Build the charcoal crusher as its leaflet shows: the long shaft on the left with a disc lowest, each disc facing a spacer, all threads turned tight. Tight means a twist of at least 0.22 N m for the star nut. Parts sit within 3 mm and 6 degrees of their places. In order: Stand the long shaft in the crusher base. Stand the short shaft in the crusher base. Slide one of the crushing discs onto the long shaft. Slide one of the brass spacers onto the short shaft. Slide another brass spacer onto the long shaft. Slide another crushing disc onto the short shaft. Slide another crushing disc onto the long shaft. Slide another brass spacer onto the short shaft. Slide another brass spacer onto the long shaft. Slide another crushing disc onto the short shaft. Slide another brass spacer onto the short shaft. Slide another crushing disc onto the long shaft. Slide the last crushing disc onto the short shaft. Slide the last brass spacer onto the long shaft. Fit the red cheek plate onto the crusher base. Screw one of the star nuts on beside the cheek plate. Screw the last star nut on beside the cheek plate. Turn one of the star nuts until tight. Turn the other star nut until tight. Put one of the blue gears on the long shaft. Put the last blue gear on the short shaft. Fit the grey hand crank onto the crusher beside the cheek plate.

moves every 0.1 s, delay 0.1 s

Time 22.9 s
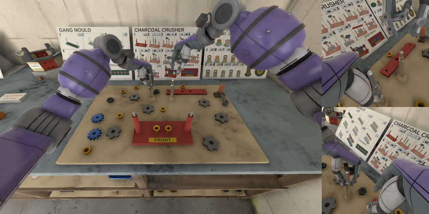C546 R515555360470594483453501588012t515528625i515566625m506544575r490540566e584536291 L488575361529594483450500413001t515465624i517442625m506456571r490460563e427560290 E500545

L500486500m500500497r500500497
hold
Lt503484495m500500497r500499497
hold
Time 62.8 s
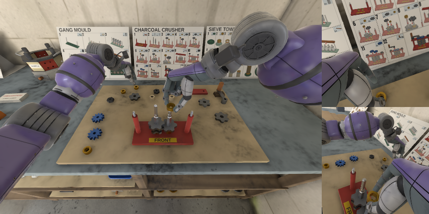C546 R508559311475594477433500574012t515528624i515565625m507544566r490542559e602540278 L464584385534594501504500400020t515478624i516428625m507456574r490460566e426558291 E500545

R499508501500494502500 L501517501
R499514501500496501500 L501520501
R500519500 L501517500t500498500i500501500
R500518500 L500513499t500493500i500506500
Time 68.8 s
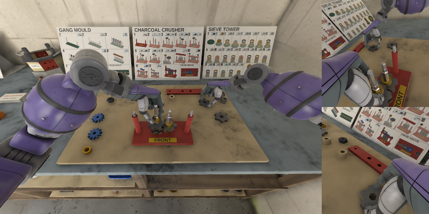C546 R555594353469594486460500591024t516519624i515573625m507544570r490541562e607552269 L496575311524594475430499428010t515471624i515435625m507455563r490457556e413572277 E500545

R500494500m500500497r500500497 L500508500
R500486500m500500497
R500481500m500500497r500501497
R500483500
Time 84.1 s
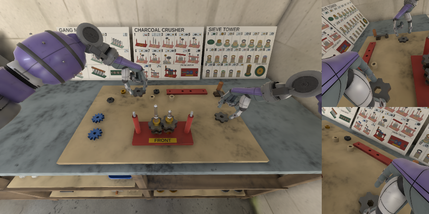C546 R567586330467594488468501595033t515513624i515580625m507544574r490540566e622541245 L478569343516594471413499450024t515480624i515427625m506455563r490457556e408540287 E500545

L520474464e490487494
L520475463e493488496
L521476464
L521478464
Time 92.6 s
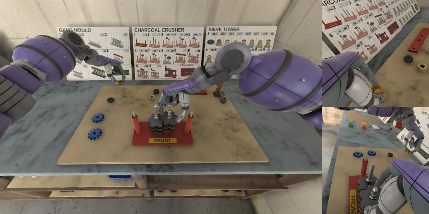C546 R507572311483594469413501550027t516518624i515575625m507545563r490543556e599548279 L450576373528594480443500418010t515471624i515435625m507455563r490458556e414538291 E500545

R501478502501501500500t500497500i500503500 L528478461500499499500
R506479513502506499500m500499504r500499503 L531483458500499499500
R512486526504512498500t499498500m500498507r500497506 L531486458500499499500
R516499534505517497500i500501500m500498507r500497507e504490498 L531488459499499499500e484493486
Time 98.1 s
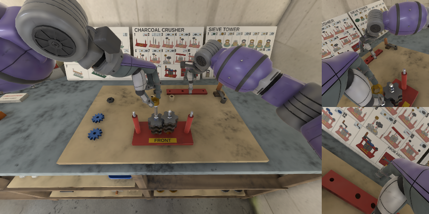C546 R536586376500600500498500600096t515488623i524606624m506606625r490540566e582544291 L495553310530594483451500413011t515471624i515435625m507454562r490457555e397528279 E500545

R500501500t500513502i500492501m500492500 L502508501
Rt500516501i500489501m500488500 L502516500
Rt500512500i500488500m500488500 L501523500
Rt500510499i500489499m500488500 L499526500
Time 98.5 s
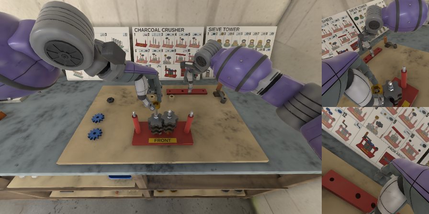C546 R536586376500600500498500600079t515502625i523596626m506596625r490540566e582544291 L496558310530594483451500413011t515471624i515435625m507454562r490457555e398530279 E500545

Ri500489500m500488500 L499525500
Rt500508500i500489500m500488500 L500521500e499508498
Rt500508500i500499500m500499500 L500515500e498504498
Rt500502500i500499500m500499500 L500512500
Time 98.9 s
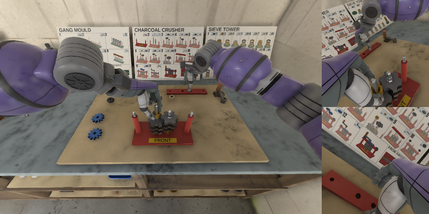C546 R536586376500600500498500600055t515512624i523582625m506582625r490540566e582544291 L496568310530594483451500413011t515471624i515435625m507454562r490457555e397535278 E500545

Rt499500500i500499500m500499500 L500511500
Rt500503500i500495500m500495500r500500499 L500507500
Rt500501500i500497500m500497500r500500501
Rt500505500i500498500r500500499
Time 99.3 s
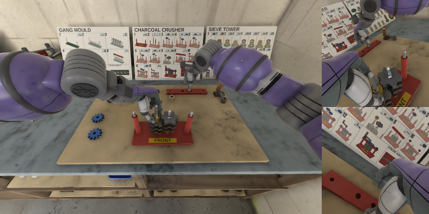C546 R536586376500600500498500600050t515515624i523580625m506580625r490540566e582544291 L496572310530594483451500413011t515471624i515435625m507454562r490457555e396537278 E500545

Rt500499500r500500501
R500502501 Lt501492498i501508498
R500512500 Lt500497499i500503499
R500522499t500502500i500497500m500497500 L500499500t500501500i500499500
R500522499t500509500i500492500m500492500 Lt500501500i500499500
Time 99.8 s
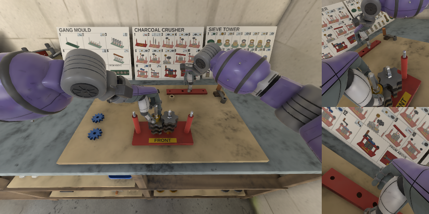C546 R536590376500600500498500600049t515515624i523579625m506580625r490540566e582545291 L496572310530594483451500413012t514471624i515434625m507454562r490457555e396537278 E500545

R500515500500501500500t500512500i500488500m500488500 L500497500t500502500i500498500
R500508500t500503500i500499500m500499500r500500499 L500486500t500502500i500498500
Rt501511498i500496499m500497498r500500497 L499473501500499500500t500502500
Rt502522494i499491497m500492496 L493466506501496501500t500507500i500494500m500501504r500502504
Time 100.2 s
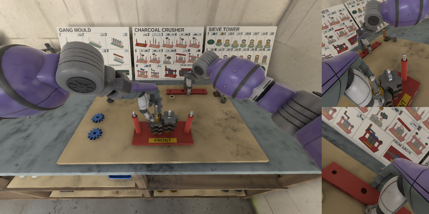C546 R536594376500600501499499600037t515521624i524573626m506573626r490540566e582548291 L496567311530594484451500413015t514474624i515432625m507454562r490457555e397535278 E500545

Rt503527492i499487497m500488496r500500497 L485468512502492503500i500494500m500501506r500501505
Rr500500497 L474486521502487504500t501506500r500501506
Rt503527492i498485497m500487496r500500497 L465505528502484505500m499500506r500501506e489495488
Rr500500497 L461516530501483506500m499500505r500501505
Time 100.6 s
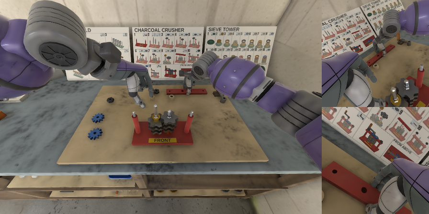C546 R536595376500600500499500600034t515523624i524572625m506573624r490540562e581549291 L487558318528596490465501406024t515480624i515426625m507456568r490458561e395529277 E500545

R500502500r500500497 L461519530501482507500m500501505
R500495500 L462521530501482507500m500500502r500500502
R500486500r500501497 L463521530501482507500m500500502
R499480501 L462521530501482507500m500500501
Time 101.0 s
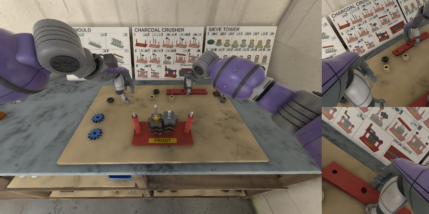C546 R536594375500600500499500600034t515523624i523572625m507572625r490540559e581548290 L470567331520598498491500400025t515481624i515425625m506456573r490459566e391531273 E500545

R499479500e502487502 L462520529500482507500
R500485500r500501499 L463521529499482507500
L464520530499482507500e506502507
R500496500 L463520530499482507500e507502508
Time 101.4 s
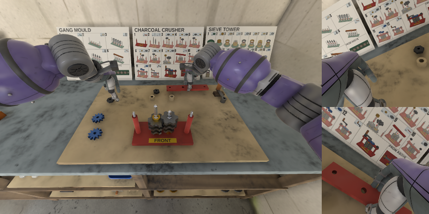C546 R536588376500600500499500600034t515523624i523572625m507572625r490542556e582545291 L453576344510599501518499402025t515481624i515425625m506456574r490459566e392533273 E500545

L465518528499483507500e509502510
L471516523499486506500
L480511516500490504500
L490505508500495502500
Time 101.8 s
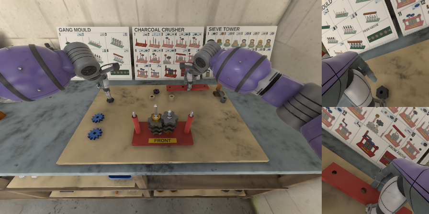C546 R536587376500600500499500600034t515523624i523572625m507572625r490542556e582544291 L439583355501600500540500408025t515481624i515425625m506456574r490459566e395534277 E500545

hold
hold
hold
hold
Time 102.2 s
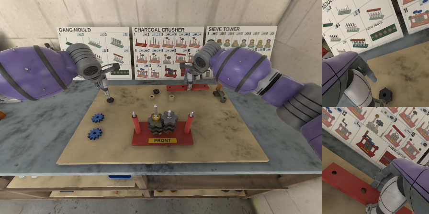C546 R536587376500600500499500600034t515523624i523572625m507572625r490542556e582544291 L437584357500600500543500410025t515481624i515425625m506456574r490459566e396535278 E500545

hold
Lt500503501i500495501m500500504
Lt500513502i501487502m499495523
Lt500523501i503477501m498472544
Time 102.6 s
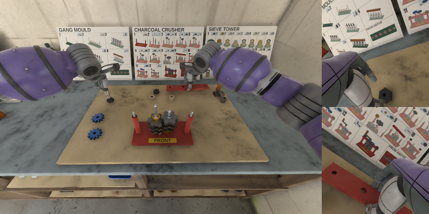C546 R536587376500600500499500600034t515523624i523572625m507572625r490542556e582544291 L437584357500600500543500410028t515483624i515422626m506457577r490459566e396535278 E500545

Lt500524499i506479499m499448544
Lt500518497i506483497m500449526
Li506492498m503464507
Lm502483500
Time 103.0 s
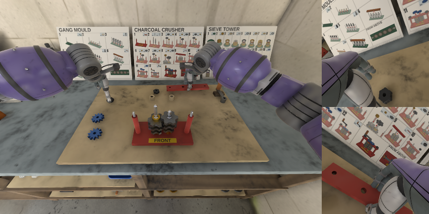C546 R536587376500600500499500600034t515523624i523572625m507572625r490542556e582544291 L437584357500600500543500410092t515509624i521398626m505405626r490459566e396535278 E500545

hold
Lt500501500
hold
hold
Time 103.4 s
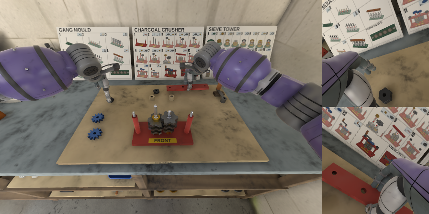C546 R536587376500600500499500600034t515523624i523572625m507572625r490542556e582544291 L437584357500600500543500410096t515512623i524395624m507394625r490459566e396535278 E500545

R496490492 L500501500t500495502i500501501m500501500
R492481483 Lt500489502i500507501m500506500
R487475473500500501500 Lt500489501i500512501m500512500
R483475466i499486496m499488497r500501500 L500500499t500488500i500513500m500512500
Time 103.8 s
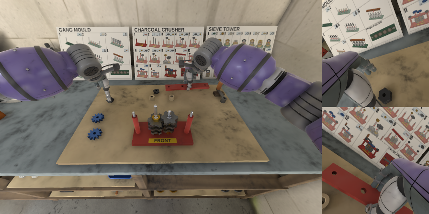C546 R534583371500600501499499600034t515523624i523572625m507572625r490542556e584543290 L437584357500600500543500410092t515506624i524400625m506398625r490459566e396535278 E500545

R481474462 Li500511500m500512500
R480475461499500501500 Li500511500m500512500
R480475461e504490499 Lt500497498i500512500m500512500
R480475461e503487500 Lt500492500i500511500m500512500
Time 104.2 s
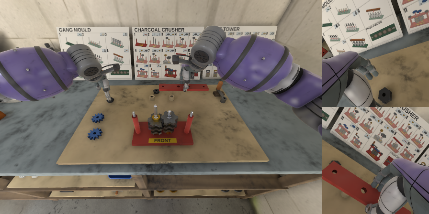C546 R525572355498600500499500600034t515523624i524572625m506572625r490543556e588541289 L437584357500600500543500410066t515496624i524415626m506414625r490459566e396535278 E500545

R480476461500500501500 Lt500488500i500505500m500505500
R480476460 Lt500488500i500504500m500505500
R480476461499500501500 Lt500495499i500504499m500504499
R480475461 Lt500501500i500502500m500502500
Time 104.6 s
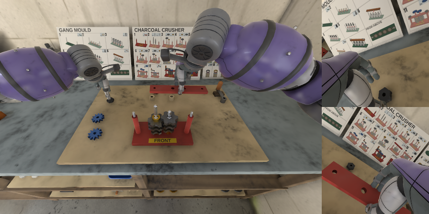C546 R517563338497600501500499600034t515523624i524572625m506572625r490543556e588537289 L437585357500600500543500410044t515483624i524424626m506423625r490459566e396535278 E500545

R480476461e490479507 Lt500501500
R480476461499500501500e490464505 Lt500490499i499504500m500504499r500500499
R480478461e489456503 Lt500498500i500499500m500501500r500501500
R481484464e489457501 Lt500495500i500502500m500503500e500501500
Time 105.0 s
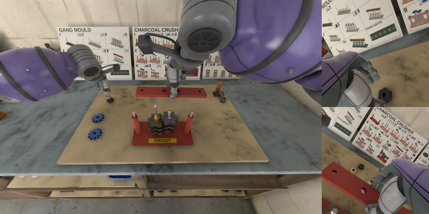C546 R508553321496600501500499600034t515523624i524572625m506572625r490543556e584527292 L437584357500600500543500410037t515480624i523428625m506427625r490459566e396535278 E500545

R486495472e491468499 Lt500503501i500498500m500498501
R492505483e493486500
R497506493e498499501 Lt500502500i500498500m500498500
R499501498500500501500e499500500
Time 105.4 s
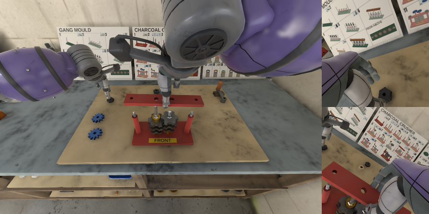C546 R503553310496600500500500600034t515523624i524572625m506572625r490543556e580515292 L437584357500600500543500410040t515481625i523426625m506425626r490460566e396535278 E500545

Re500498499
hold
hold
R499500500500500498500 L500512499
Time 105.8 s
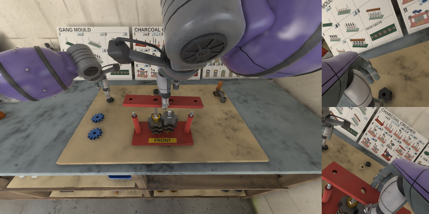C546 R502553310496600500500500600034t515523624i524572625m506572625r490543556e580514292 L437584357500600500543500410041t515481624i524425625m506425625r490460566e396535278 E500545

R498504499500500496500e491494502 L500523499t500497500i500503500m500503500
R498506499e494495501 L499522500500499499500t500491500i500508500m500508500
R499507500e498499500 L500515500t500488500i500512500m500512500
R500509500 L500509499500500500500t500497500i500501500m500501500
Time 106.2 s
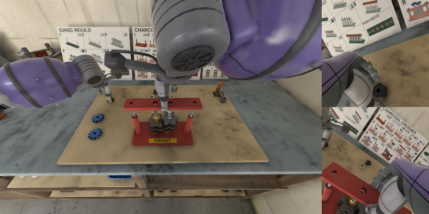C546 R502556310499600500500500600034t515523624i524572625m506572625r490543556e578514293 L437592357501600500543500410030t515476624i524430625m506430625r490460566e397538278 E500545

R500508500 Lt501490497i499504498m500504498r500499498
R500508500 Lt502479493i499509497m499508496r500500497
R500508499 L500500500t503474491i498513496m499513495r500500497
R500508499 Lr500500497
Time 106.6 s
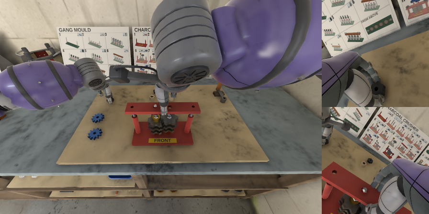C546 R502560310499600500500500600034t515523624i524572625m506572625r490543556e578516293 L437594357500600500543500410024t515472624i524432625m506432625r490460564e397539278 E500545

R500508500 L500498500i498514496m500513495r500500497
R500508500 L500491500t502475491r500500497
R500508500 L500483500r500500497
R500507500 L500481500r500499497
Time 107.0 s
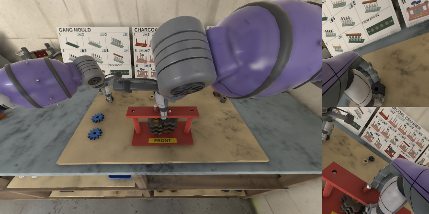C546 R502565310499600500500500600034t515523624i524572625m506572625r490543556e578518293 L437591357500600500543500410023t515472624i523433625m506433625r490460560e397539278 E500545

R500507499 L500484500
L500490500
R500500500 Lr500499498
R500498500
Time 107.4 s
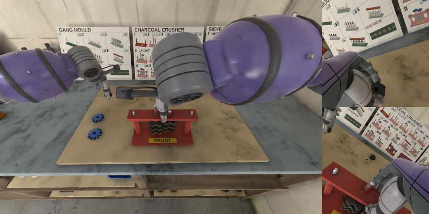C546 R502568310499600500500500600034t515523624i524572625m506572625r490543556e578520294 L437585357500600500543500410023t515472624i523433625m506433625r490459558e396536278 E500545

hold
R500499500t502521494i499489497m500491497 L500500499r500499499
Rt501507498i500496499m500497499 L501498498500499500500
Rt500499500i500501500m500501500 L502495498500498500500
R500498500t500499500i500501500m500501500 L504494497500498500500
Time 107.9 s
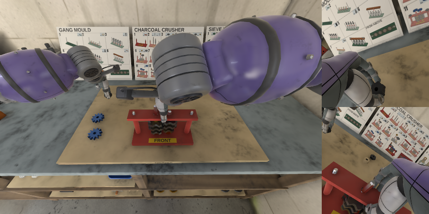C546 R502568310499600500500500600035t515522624i524572625m506572625r490543556e578521294 L437585356500600500544500410023t515472624i523433625m506433625r490457555e396536278 E500545

Rt500499500i500502500m500502500 L505494495500497500500
Rt500499500i500502500m500502500 L505493493500496500500e501495501
R500498499t500494500i500505500m500505500r500499501 L506492492500496500500e502494502
R500489499i500504500m500504500r500499505 L508493492500496500500e503496503
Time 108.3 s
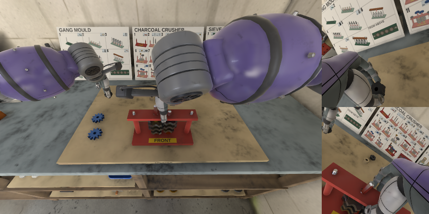C546 R502567310499600500500500600040t515520624i524575625m506575625r490543556e578520294 L439583354500600500548500412023t515472624i523433625m506433625r490457555e397535279 E500545

R500477501t500496500r500499505 L509493490500495500500e504497504
R499467508500496499500t500499500r500499505 L510492489500495500500e504497504
R498467516500492499500t500504500i500497500m500497500r500498506 L510492489500495500500e505496505
R497484530500489500500t500506500i500498500m500498500 L510492489499495500500
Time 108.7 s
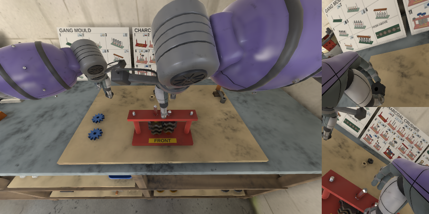C546 R502559312500600500498500600048t515515624i524578625m506579625r490542561e578516293 L443580350500600500554500416023t515472624i523433625m506433625r490457555e398534280 E500545

R495504541500488501500t501514498i499494499m500494498r500500501 L510493489499495499500
R495518545500487500500t500502500i500499500m500498500r500500501e503516502 L510493490500495499500
R495524543500486500500t500509499i499494500m500494499r500500499e502518502 L510493490500495500500
R495525542501486500500t499494501i500501501m500501501r500500501e499518503 L510493489500495500500
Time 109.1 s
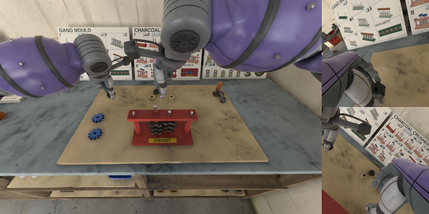C546 R500557327500600499480501598034t516525623i523574625m506574624r490540565e580518293 L447576345501600500560500420023t515472624i523433625m506433625r490457555e400532281 E500545

R495525542501487500500 L510493489500495500500
R495526542501487500500 L509492489500494500500
R494526543501486501500 L510493489499494500500e506491505
R495525542501486501500 L510494489499495500500e507484505
